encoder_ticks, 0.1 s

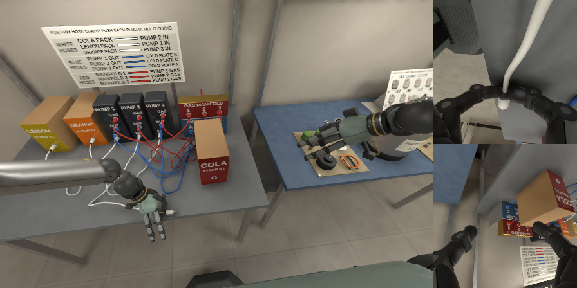R joints 116 99 -106 123 -59 8 -7, 491 -388 328, 54 38 -75, -57 82 0, 76, tips 0 -48 145, 23 103 129, 0 46 147, -23 102 129. L joints 82 43 -125 99 -38 8 -42, 430 165 3, -13 -37 -92, 99 -10 -10, 5, tips 0 12 129, 23 -102 129, 0 -11 131, -23 -103 129. Torso joints 813. Base. Camera 132 -11 738, 66 -8 -74, -13 -99 0
3371,3178,844,3453,1373,2144,1974,76,0,-48,145,23,103,129,0,46,147,-23,102,129,2982,2538,626,3176,1620,2137,1575,5,0,12,129,23,-102,129,0,-11,131,-23,-103,129,813,0,0,2048

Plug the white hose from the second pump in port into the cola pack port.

3372,3178,844,3452,1373,2144,1974,76,0,-47,145,23,102,130,0,46,147,-23,102,129,2981,2536,627,3175,1620,2136,1577,0,0,-2,119,23,-96,134,0,14,112,-23,-98,133,813,0,0,2048
